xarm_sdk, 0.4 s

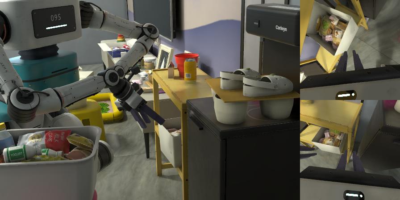R 468 146 568, 39 60 -70, 81 -58 -5, 22. L 309 290 478, 27 36 -89, -5 -92 -39, 22. Camera 1190 -1007 1071, -52 80 -30, 84 54 -5
right.set_servo_cartesian([468.4, 146.2, 568.5, -176.3, -45.1, 51.8])
right.set_gripper_position(144)
left.set_servo_cartesian([308.7, 290.5, 477.8, -156.4, -13.5, -8.9])
left.set_gripper_position(143)

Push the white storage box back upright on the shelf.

right.set_servo_cartesian([468.5, 145.9, 568.4, -176.3, -45.0, 51.8])
right.set_gripper_position(291)
left.set_servo_cartesian([295.7, 285.2, 503.9, -156.2, -13.3, -8.9])
left.set_gripper_position(290)
